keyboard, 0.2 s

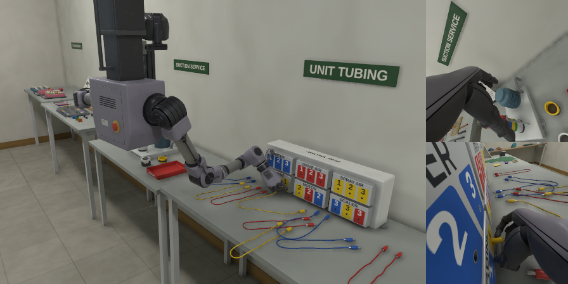R 352 702 1452, 56 78 30, 27 17 -95, 0, tips 11 38 107, 22 59 109, 5 44 67, -12 41 60, -27 38 56. L -362 431 1978, -18 94 30, -60 14 -79, 96, tips 15 12 123, 26 -105 124, 5 -106 125, -16 -106 122, -40 -102 103. Base. Camera 730, 0 31 95, 100 -1 0

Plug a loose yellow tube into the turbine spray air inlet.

R> a13 r11 s11 z7 thumb 2 -7 1 index 0 5 1 middle 0 1 2 ring 0 -1 5 little 0 -1 2
